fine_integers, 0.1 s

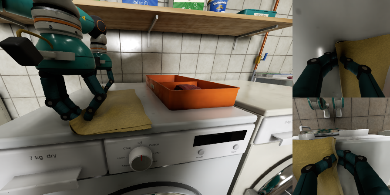R 399 95 19, 0 3 -100, 2 100 3, 0, tips 0 -19 143, 12 -5 144, -12 -5 144. L 636 96 20, 0 1 -100, -1 -100 -1, 0, tips 0 4 146, 12 -12 146, -12 -11 147. Base. Head -10 18. Camera 189 -16 120, 94 -16 -31, -17 -99 0
39885,9473,1902,255,31390,441,0,0,-1858,14306,1151,-464,14391,-1152,-522,14397,63579,9627,1968,-31286,126,-46,0,0,438,14555,1152,-1219,14603,-1151,-1101,14697,0,0,0,-1730,3132

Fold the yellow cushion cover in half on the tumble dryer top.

39768,9450,1817,199,31432,487,0,0,220,13383,1151,-2020,13449,-1152,-2034,13445,63622,9817,1817,-31230,56,-43,0,0,-2394,12649,1152,904,13575,-1151,1310,13531,6,15,0,-1727,3125
